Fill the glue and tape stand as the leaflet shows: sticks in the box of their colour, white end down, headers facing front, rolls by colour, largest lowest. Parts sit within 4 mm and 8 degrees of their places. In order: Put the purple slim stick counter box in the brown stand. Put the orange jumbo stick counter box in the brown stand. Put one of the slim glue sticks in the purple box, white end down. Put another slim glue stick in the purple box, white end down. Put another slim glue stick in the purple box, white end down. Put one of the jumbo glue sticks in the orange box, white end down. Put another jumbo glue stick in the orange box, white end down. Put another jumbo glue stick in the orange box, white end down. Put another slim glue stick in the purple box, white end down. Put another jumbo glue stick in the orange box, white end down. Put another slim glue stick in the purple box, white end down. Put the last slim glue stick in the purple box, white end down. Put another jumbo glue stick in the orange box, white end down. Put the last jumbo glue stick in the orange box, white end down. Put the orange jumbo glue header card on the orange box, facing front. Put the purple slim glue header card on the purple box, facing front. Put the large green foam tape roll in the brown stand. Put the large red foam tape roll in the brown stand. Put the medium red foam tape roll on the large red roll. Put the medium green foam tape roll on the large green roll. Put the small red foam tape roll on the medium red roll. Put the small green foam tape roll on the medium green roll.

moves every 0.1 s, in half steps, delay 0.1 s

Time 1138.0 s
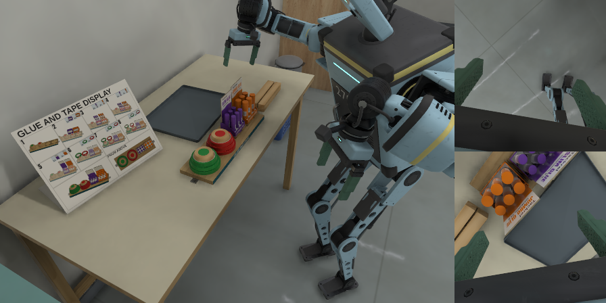C539 R510639552480598494415479451110e544621619 L560637390480598494482503598110e631612354

hold
hold
hold
hold
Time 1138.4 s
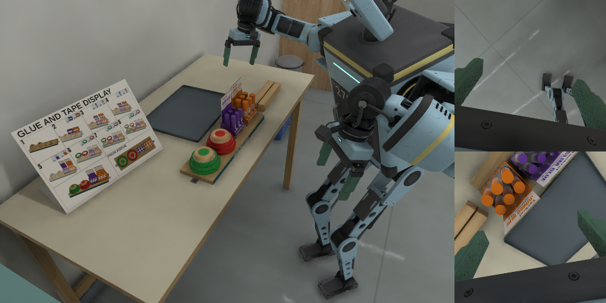C539 R510639553480598494415479451110e544621619 L560637390480598494482503598110e631612354

hold
hold
hold
hold
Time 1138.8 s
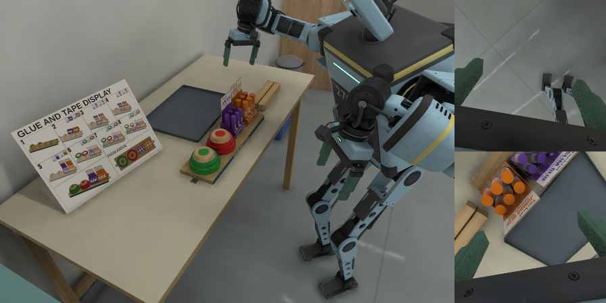C539 R510639553480598494415479451110e544621619 L560637390480598494482503598110e631612354

done
